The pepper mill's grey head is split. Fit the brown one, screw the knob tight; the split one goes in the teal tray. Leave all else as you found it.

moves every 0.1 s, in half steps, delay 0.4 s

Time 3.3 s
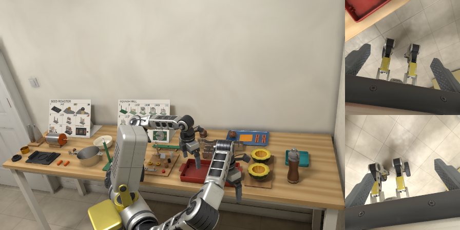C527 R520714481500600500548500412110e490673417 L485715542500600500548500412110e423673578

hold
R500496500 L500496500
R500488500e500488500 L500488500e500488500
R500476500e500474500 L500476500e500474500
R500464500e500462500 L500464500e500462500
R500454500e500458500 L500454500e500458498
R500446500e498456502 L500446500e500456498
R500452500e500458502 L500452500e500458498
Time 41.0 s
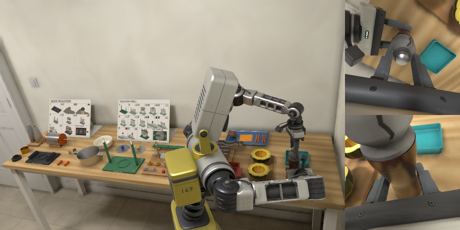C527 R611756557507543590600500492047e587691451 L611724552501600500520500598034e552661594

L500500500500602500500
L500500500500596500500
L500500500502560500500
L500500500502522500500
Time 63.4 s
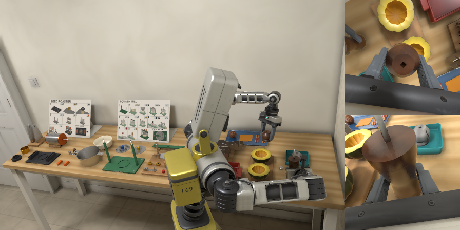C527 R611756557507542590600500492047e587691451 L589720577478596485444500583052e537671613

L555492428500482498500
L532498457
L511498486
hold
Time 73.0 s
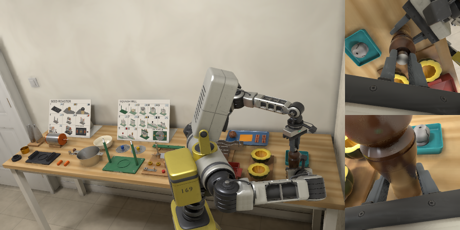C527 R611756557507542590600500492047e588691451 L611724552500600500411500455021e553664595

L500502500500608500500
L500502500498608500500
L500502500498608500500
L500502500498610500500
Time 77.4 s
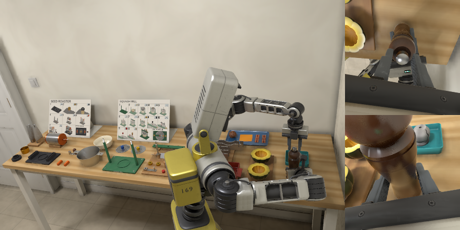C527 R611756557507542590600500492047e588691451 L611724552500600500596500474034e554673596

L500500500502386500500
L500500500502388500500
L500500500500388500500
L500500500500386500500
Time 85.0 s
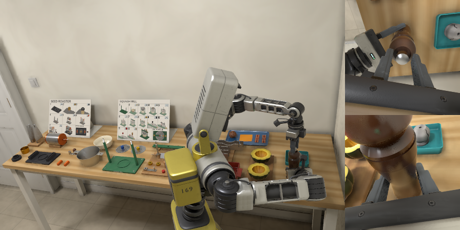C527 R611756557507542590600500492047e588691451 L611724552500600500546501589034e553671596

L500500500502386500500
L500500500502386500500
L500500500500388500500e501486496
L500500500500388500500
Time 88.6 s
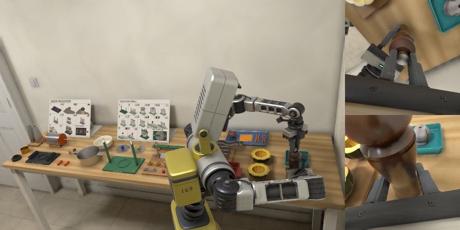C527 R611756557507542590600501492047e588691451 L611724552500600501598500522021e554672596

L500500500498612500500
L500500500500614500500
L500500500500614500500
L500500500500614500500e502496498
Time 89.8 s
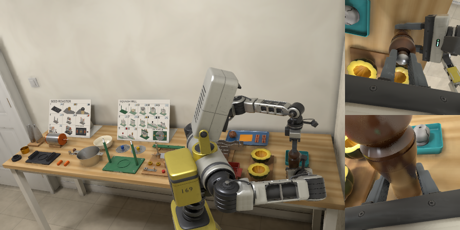C527 R611756557507542590600500492047e588691451 L611725552500600500463500407021e554675596

hold
hold
L500500500500492500500
L500500500500454500500
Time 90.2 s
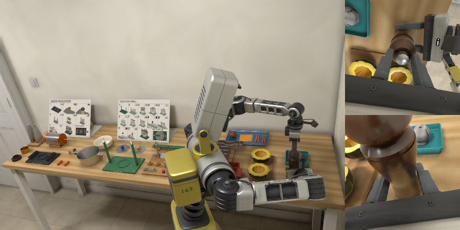C527 R611756557507542590600500492047e588691451 L611725552500600500462500407034e554675596

L500500500500412500500
L500500500500392502500
L500500500500388502500
L500500500500386500500
L500500500500386500500
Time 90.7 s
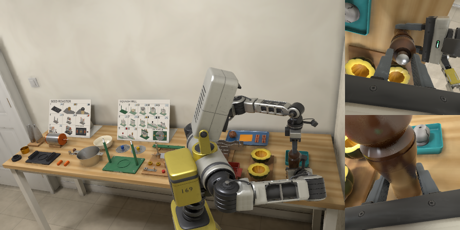C527 R611756557507542590600500492047e588691451 L611725552500600500484500401034e554674596

L500500500500386500500e498488500
L500500500502386500500
L500500500502388500500
L500500500500388500500
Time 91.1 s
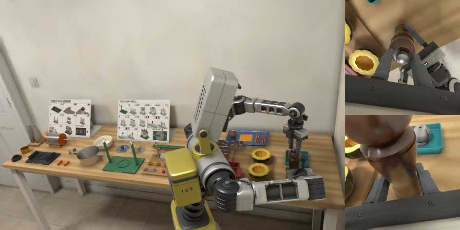C527 R611756557507542590600500492047e588691451 L611725552500600500562500422034e554674596

L500500500500386500500
L500500500500386500500
L500500500500388500500
L500500500500388500500
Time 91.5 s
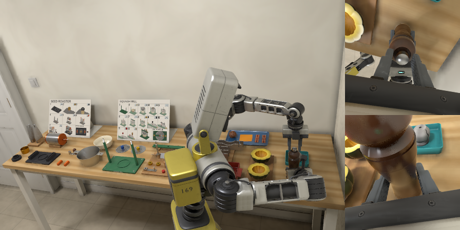C527 R611756557507542590600500492047e588691451 L611725552500600500600500494034e554672596

L500500500500386500500
L500500500500386500500e500488498
L500500500500386502500
L500500500500388502500
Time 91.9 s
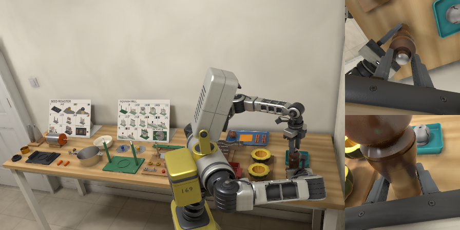C527 R611756557507542590600500492047e588691451 L611725552500600500572500570034e553671596

L500500500502388500500
L500500500502386500500
L500500500500386500500
L500500500500386500500
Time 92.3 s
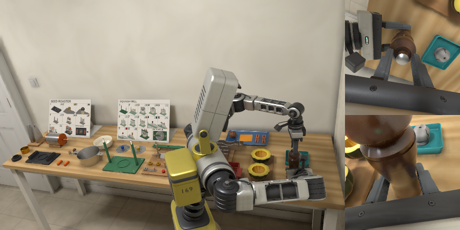C527 R611756557507542590600500492047e588691451 L611724552499600499496501600034e553670596

L500500500500388500500e498486498
L500500500500388500500
L500500500500386502500
L500500500500394502500
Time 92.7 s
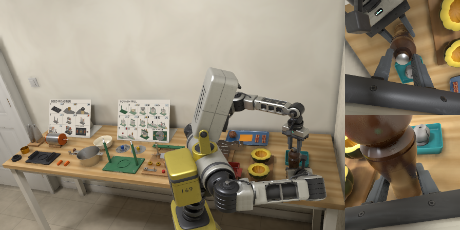C527 R611756557507542590600500492047e588691451 L611725552500600500423500564034e553668596

L500500500500434500500
L498500500500476500500
hold
L500500500
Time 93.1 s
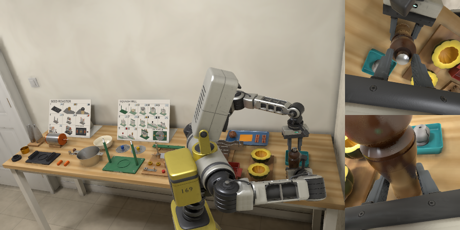C527 R611756557507542590600500492047e588691451 L611725552499600500401499486034e553666595

L500500500500500500466
hold
hold
hold
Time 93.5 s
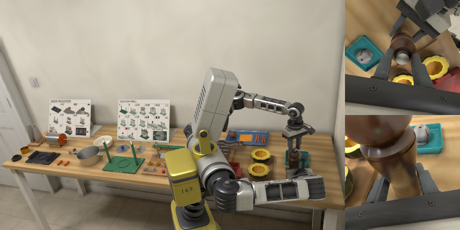C527 R611756557507542590600500492047e588691451 L611725553500600500406499467034e553666595

L500500500500508500500
L500500500500546500500
L500500500500588500500
L500500500500610500500
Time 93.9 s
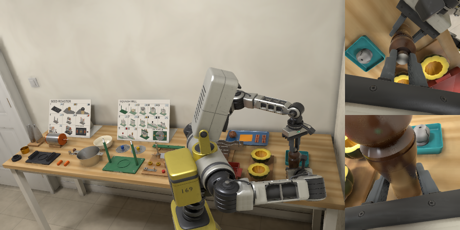C527 R611756557507542590600500492047e588691451 L611725552500600500406499467021e553666595

L500500500500614500500
L500500500500612500500
L500500500498612500500
L500500500498614500500e498502502
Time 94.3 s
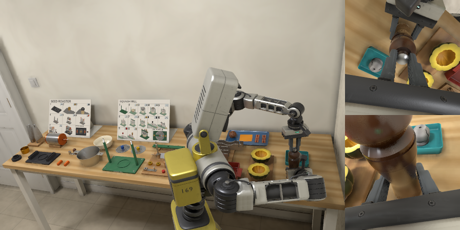C527 R611756557507542590600500492047e588691451 L611725552499600500402499520021e553667595

L500500500498614500500
L500500498498614500500
L500500498498612500500
L500500498498612500500
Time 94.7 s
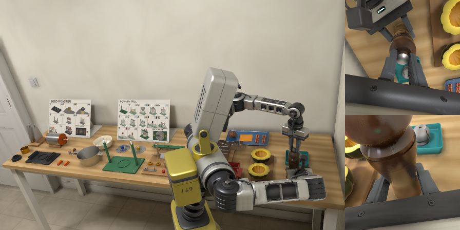C527 R611756557507543590600500492047e588691451 L611725553499600500449500586021e553669596

L500500500498614500500
L498500500498614500500
L498500500498614500500
L500500500498614500500
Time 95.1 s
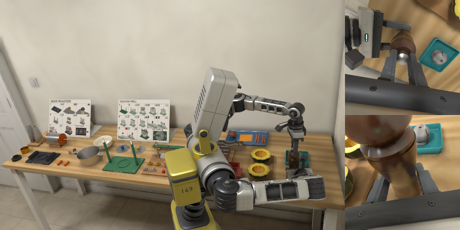C527 R611756557507542590600500492047e588691451 L611725552499600500529500596021e554670596

L500500500498612500500
L500500500498612500500e500498500
L500500500498614500500
L500500500498614502500
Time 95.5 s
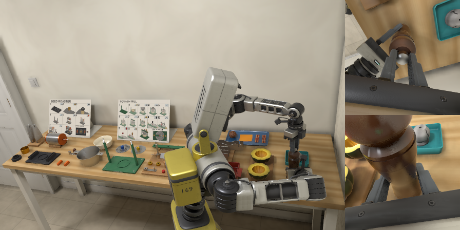C527 R611756557507543590600500492047e588691451 L611725552500600500591500542021e554672596

L500500500500612502500
L500500500500612500500
L500500500500614500500
L500500500500614500500
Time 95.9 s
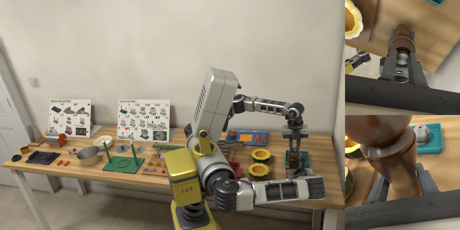C527 R611756557507542590600501492047e588691451 L611725552500600500592500461021e554673596

L500500500500614500500
L500500500500614500500
L500500500500606500500
L500500500500566500500
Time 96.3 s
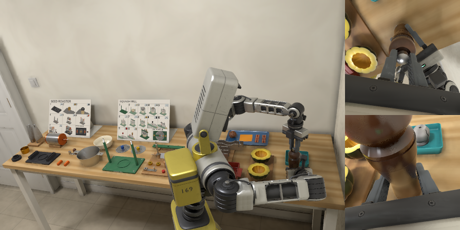C527 R611756557507542590600501492047e588691451 L611725552500600500533500405021e554674596

L500500500500524500500
hold
hold
L500500500500500500513
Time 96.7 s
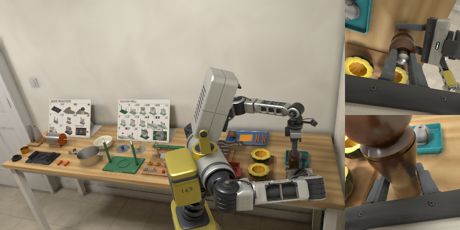C527 R611756557507542590600501492047e588691451 L611725552500600500464500407021e554675596

hold
hold
hold
L500500500500492500500
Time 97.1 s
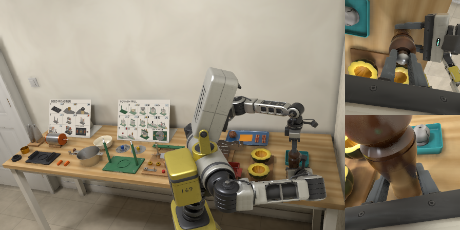C527 R611756557507542590600500492047e588691451 L611725552500600500462500407034e554675597

L500500500500454502500e500490498
L500500500500414502500
L500500500500394500500
L500500500500390500500
L500500500500390500500
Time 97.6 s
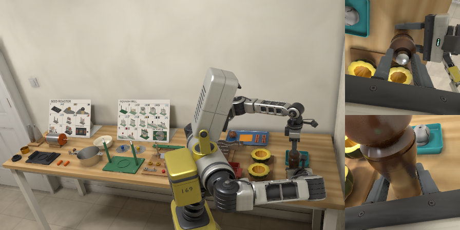C527 R611756557507542590600500492047e588691451 L611725552500600500468500405034e554675596

L500500500502390500500
L500500500502390500500
L500500500500390500500
L500500500500390500500
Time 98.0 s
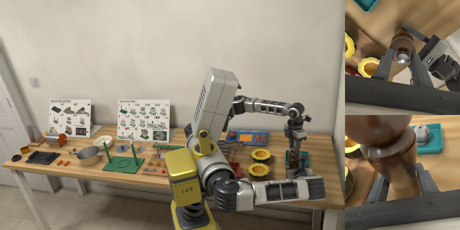C527 R611756557507542590600500492047e588691451 L611725552499600499543500410034e554674596

L500500500500388500500e498490500
L500500500500388500500
L500500500500390500500
L500500500500390500500
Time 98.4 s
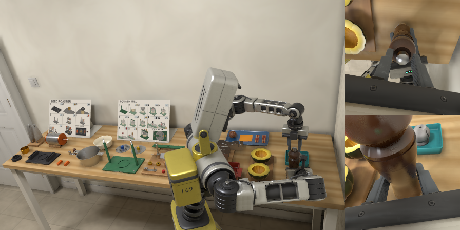C527 R611756557507542590600500492047e588691451 L611725552500600500595500469034e554673596

L500500500500390500500
L500500500500390500500
L500500500500390500500
L500500500500388500500e500488498
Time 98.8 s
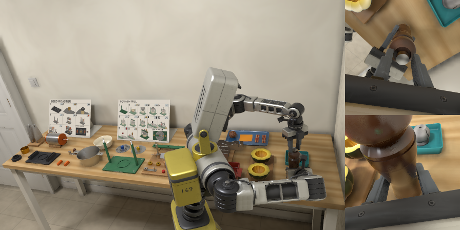C527 R611756557507542590600500492047e588691451 L611725552500600500587500549034e553672596

L500500500500388502500
L500498500500390502500
L500500500500390500500
L500500500502390500500
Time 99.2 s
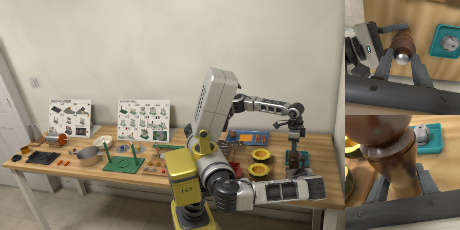C527 R611756557507542590600500492047e588691451 L611725552500600500524500597034e553670596

L500500500500390500500
L500500500500390500500
L500500500500396502500
L500500500500434502500e499488496
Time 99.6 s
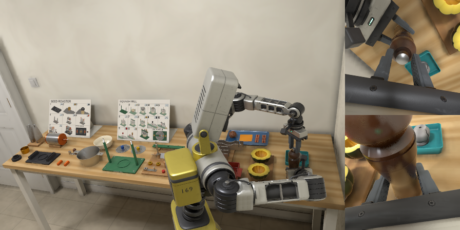C527 R611756557507542590600500492047e588691451 L611725552500600500446500584034e553669596

L500500500500476500500
hold
hold
L500500500500500500466
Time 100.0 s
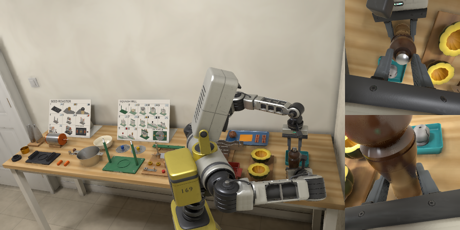C527 R611756557507542590600500492047e588691451 L611725552499600499403499524034e553667595

hold
hold
hold
L500500500500508500500
